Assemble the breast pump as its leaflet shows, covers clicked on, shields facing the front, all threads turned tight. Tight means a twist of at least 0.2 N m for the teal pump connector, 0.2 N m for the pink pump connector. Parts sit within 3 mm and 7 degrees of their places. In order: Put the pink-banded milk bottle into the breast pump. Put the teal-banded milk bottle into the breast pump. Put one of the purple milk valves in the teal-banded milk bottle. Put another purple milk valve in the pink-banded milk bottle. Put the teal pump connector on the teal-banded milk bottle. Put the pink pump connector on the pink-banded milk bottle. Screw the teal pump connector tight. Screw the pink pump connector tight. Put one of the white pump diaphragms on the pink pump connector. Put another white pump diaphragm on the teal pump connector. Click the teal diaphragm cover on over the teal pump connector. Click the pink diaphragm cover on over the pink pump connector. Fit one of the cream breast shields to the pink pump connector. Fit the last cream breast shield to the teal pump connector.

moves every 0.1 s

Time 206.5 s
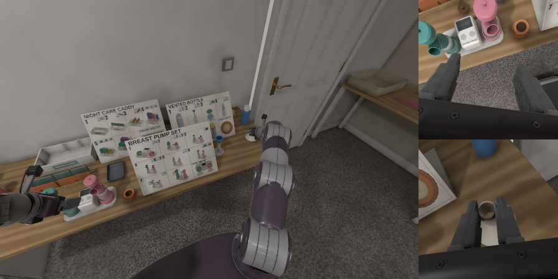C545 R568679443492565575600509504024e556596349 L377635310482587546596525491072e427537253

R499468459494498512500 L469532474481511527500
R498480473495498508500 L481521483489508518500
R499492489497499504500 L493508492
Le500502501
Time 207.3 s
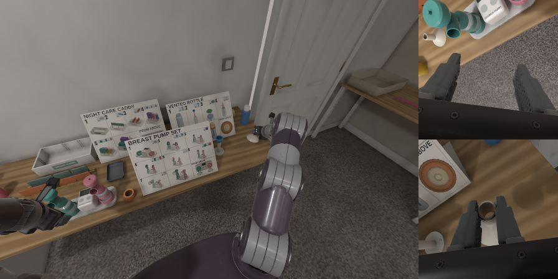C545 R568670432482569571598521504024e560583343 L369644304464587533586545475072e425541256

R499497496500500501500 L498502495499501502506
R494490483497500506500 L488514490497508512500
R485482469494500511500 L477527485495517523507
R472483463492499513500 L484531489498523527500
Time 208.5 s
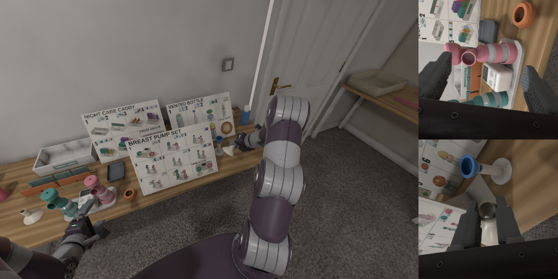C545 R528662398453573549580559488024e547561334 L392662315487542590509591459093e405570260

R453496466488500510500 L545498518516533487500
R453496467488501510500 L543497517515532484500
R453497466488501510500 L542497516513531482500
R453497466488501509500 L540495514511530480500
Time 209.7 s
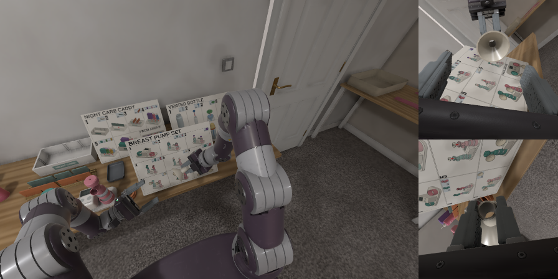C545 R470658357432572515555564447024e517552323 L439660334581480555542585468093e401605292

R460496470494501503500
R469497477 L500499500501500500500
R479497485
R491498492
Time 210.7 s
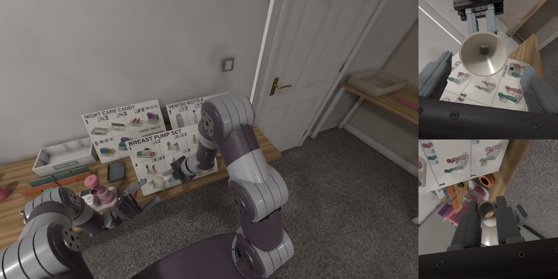C545 R456657347431571512554562443024e509551318 L440660335581479555543585469093e402605293

R501499500 L500499499
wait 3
L504497502
L507494505
L511492508
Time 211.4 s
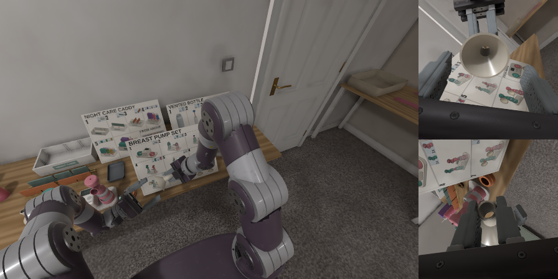C545 R456657347431571512554562443024e509551318 L441659336581479555543585469093e403604293

L515491511499500501500
L517492511
L516494510
L514496509
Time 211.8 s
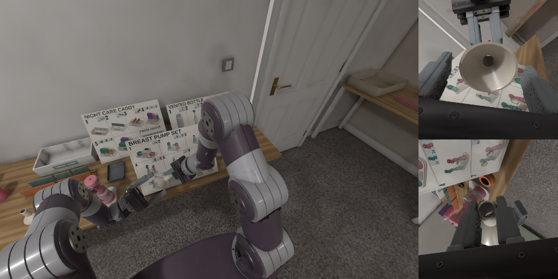C545 R456657347431571512553562443024e509551318 L448656341581480555542585468093e408600297

L512496507
L509497504
L505498502
L503499500
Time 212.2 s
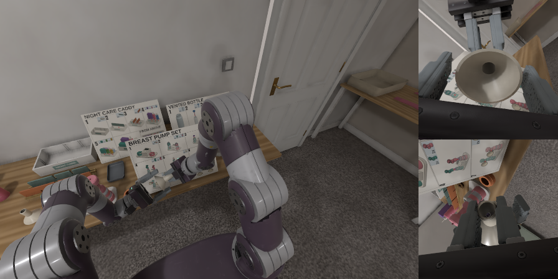C545 R456657347431571512553562443024e509551318 L451655344581480555542585468093e411600299

hold
hold
L500499499500499500460
L500499499500499500460
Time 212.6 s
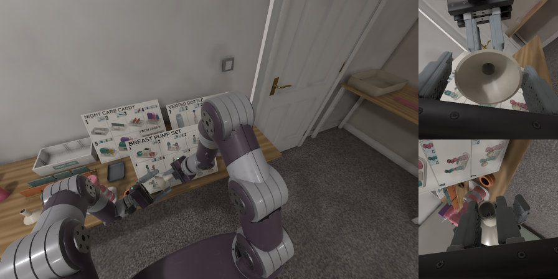C545 R456657347431571512553562443024e509551318 L452655344581480555542585468078e412599299

L501499499501500500460
R501500499 L501499500501500500490
L500499500500500500490
L500499499500500500490
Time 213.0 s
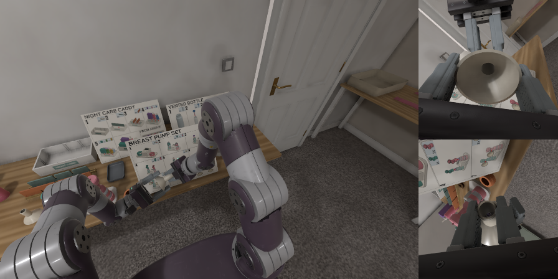C545 R456657347430571512553562443024e509551318 L452655344581480555542585468074e412600299

hold
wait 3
R501500499500500500523
hold
hold
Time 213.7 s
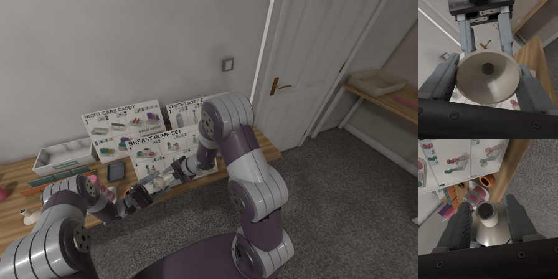C545 R456657347430571512553562443047e509551318 L452655344581480555542585468074e412600299

hold
R502496499
R506493498
R513488497 L497499498502498503500
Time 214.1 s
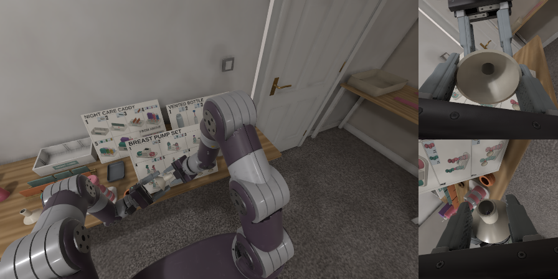C545 R458656347430571512553562443047e510550317 L451655344581480555542585469074e412600299

R519481496 L491499497504494507500
R525477498503498499500 L481498495508488513500
R529476502508495498500 L471498493512481521500
R532478508515492497500 L465498492514477529500
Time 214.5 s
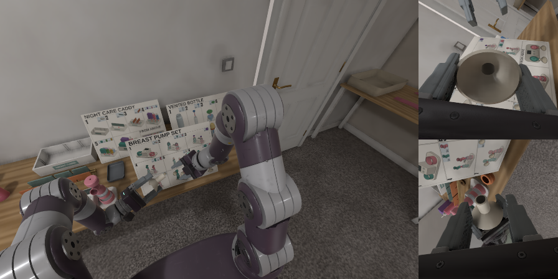C545 R468646347431571515557566451047e518544311 L442654342570490570524596489074e408594293

R534482514522488495500 L463498492514476533500
R534485517527485493500 L462498492511477535500
R533486519529484491500e516496486 L461498492508477537500
R532487519530484490500e514497486 L459498491505478539500
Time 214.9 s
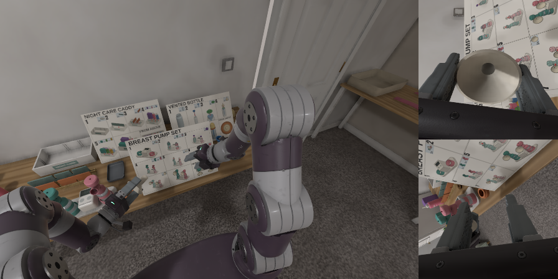C545 R482639355433569527570571492047e527540305 L425653338543508590472596504074e406582281

R532487518530484488500e513497486 L458499489501479540500
R533487518530484486500e511498486 L457498488497481541500e507483485
R533487519530485484500e506499493 L456498487493482541500e520472476
R532487519529485483500 L453498486488484541500
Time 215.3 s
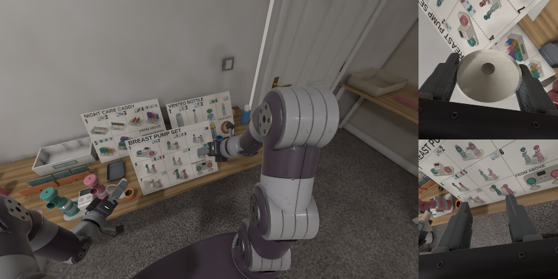C545 R495634363439567542579549538047e532538300 L406653333505528596423563486074e411571270

R533487518527485482500 L453498484484485539500
R533487518525486481500 L453497483481487535500e518475488
R532486518523488482500 L453497483480490530500e509477494
R528488516518491485500 L459497485483493522500e502483497
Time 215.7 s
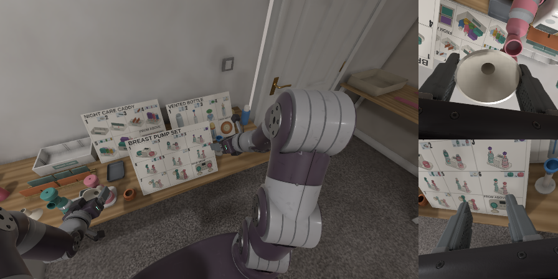C545 R509629371446564554576511564047e534537297 L386652326473547584408513463074e417561264

R521491512511495490500 L470498489489495513500
R514494507506498495500 L482497494495497507500
R507497503503499498500 L493498498
R502499500
